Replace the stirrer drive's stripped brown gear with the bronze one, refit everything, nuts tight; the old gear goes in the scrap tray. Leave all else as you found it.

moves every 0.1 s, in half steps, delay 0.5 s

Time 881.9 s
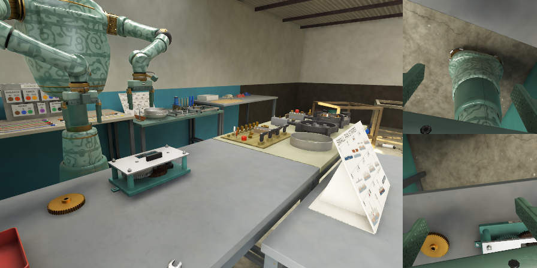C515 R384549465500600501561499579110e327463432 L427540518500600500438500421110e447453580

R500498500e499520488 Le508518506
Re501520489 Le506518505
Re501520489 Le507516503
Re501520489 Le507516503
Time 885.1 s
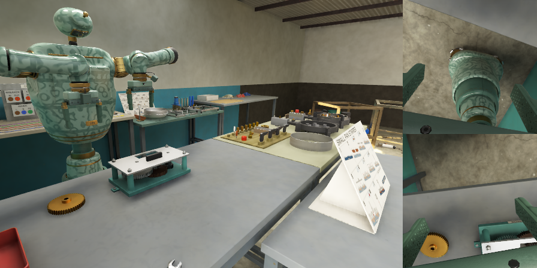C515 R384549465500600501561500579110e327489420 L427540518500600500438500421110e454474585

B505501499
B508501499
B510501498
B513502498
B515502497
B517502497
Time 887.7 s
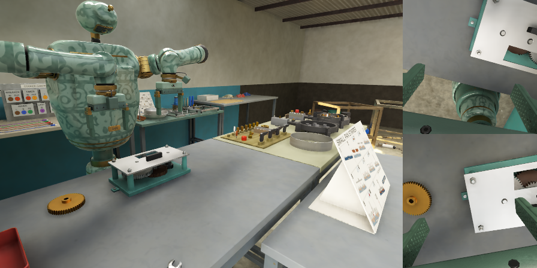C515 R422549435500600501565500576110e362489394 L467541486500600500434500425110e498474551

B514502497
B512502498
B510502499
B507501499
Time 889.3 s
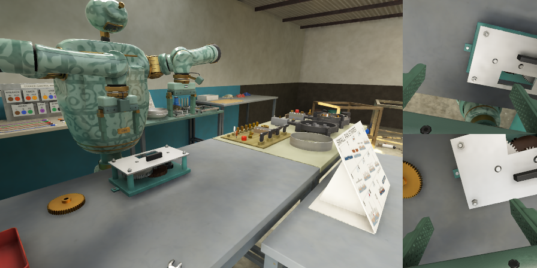C515 R434550426500600500581500559058e373490386 L478541476500600500419500442067e511476540

R504512495498608499500e501538503 L483516507500610500500e504546497
R506512496501608498500 L483516507500610500500e502548496
R506512496501610498500 L484518506498610499500e501546498
R504512495498608499500 L484516506498610499500e500544500
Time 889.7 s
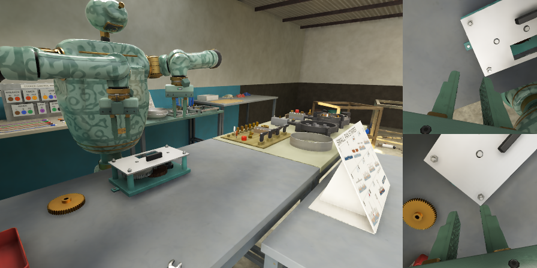C515 R435552425500600500600500497027e373495386 L475544478500600500400500504027e513483540

R504514497498608499500 L483518507501612498500e499546497
R505512498500608500500 L483518507501608498500
R506514496500608500500 L483520507501608498500
R504514495498608499500 L483520507500608500500
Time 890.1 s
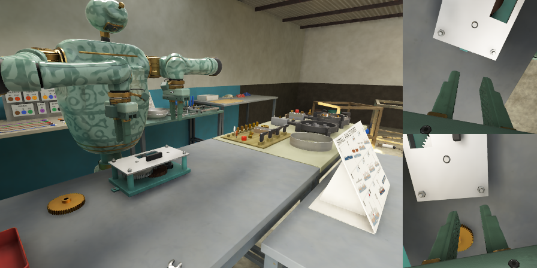C515 R436554424500600500569500428027e373503387 L472547479500600500433500574027e513492539

R504514495498608499500e499522506 L485522508500608500500
R504516495498608499500e501510503 L483524507500610500500e489554499
R506516496498606499500e501504503 L484524506500610500500e487556498
R506518496500608500500e501506503 L484526506500608500500e485556499
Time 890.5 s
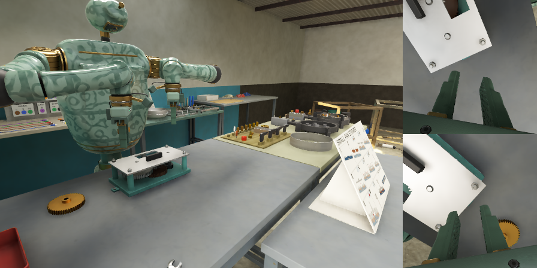C515 R437557423500600500497500400027e374510388 L469551480500600500507500600027e512501538

R506520496501610498500e498510504 L483530507500610500500e481558502
R504524497499606497500e498514504 L483538507500606500500e478562505
R504526497498602499500e500510504 L486542507500600500500e475564510
R504526497500578500500e500510504 L489542504498572499500
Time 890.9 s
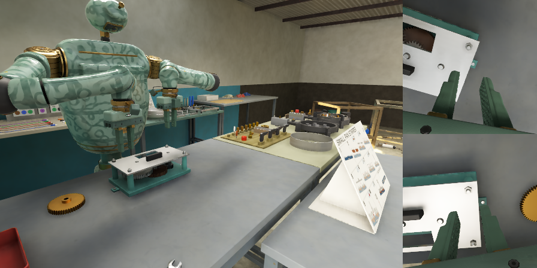C515 R438561422500600500428500431027e374513389 L465556482500600500575500566027e510512538

R503524499500552500500e500510504 L494536504498544499500
R500516500500526500500e499506502 L496522503
L499508502501506498500
hold
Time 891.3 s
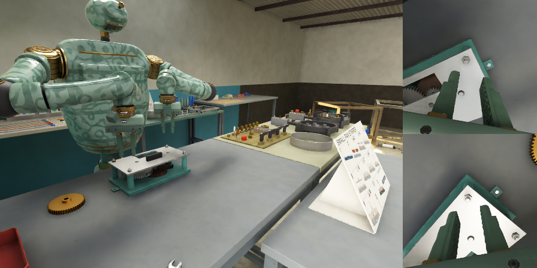C515 R439566421500600500400500500027e374516390 L462564483500600501600500495027e506524539

hold
hold
hold
hold
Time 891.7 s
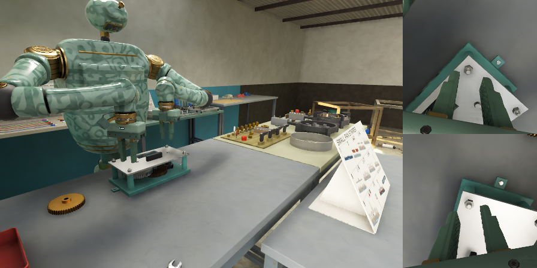C515 R440569421500600500403500525027e374517390 L461569483500600500597500475027e503530541

R499498502
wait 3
R500510500 L497510501
R500524500 L497524501
R500534500 L496536500499498502500
R500536500 L496538500
R500530500498498499500e500504500 L497530501
R500520500e501494498 L500520500
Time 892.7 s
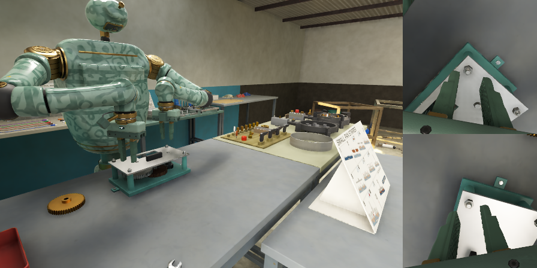C515 R440569421500600500403500524027e374517391 L461569483500600500597500475027e502531541

R501510498500500500500 L500510500
hold
hold
hold
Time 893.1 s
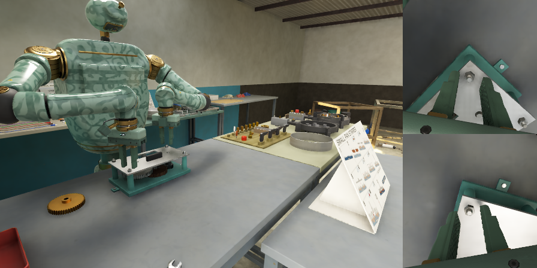C515 R440576421500600500403500524027e374520392 L461576484499600500597501476027e499537544

R497500501500500500473 L499500502500500500473
hold
hold
L500500500
